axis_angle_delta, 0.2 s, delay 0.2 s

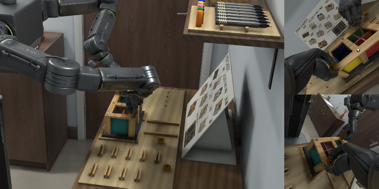R 532 -88 120, 0 0 -100, -49 87 0, 18, tips 13 23 104, 20 54 105, 5 53 105, -9 34 50, -18 33 45. L 443 92 120, 0 0 -100, -100 1 0, 19, tips 13 -24 104, 20 -55 105, 5 -57 104, -8 -34 49, -18 -34 44. Base. Camera 726 -1442 868, -11 89 -44, 99 14 4

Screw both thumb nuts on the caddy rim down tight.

right position: 0.0 -0.1 0.0; rotation: 0.00 0.01 -1.00 10.0; gripper: 0.3; thumb: 0.1 1.0 -0.2; index: -0.1 -0.5 -0.1; middle: 0.0 -0.5 -0.2; ring: 0.0 0.1 -0.2; little: 0.0 0.2 -0.2
left position: 0.1 0.1 0.1; rotation: 0.01 0.05 -1.00 11.0; gripper: 0.4; thumb: 0.1 -1.0 -0.3; index: -0.1 0.7 -0.2; middle: 0.0 0.3 -0.1; ring: -0.1 -0.1 -0.1; little: 0.0 0.0 -0.1
base: 0.0 0.0 0.0
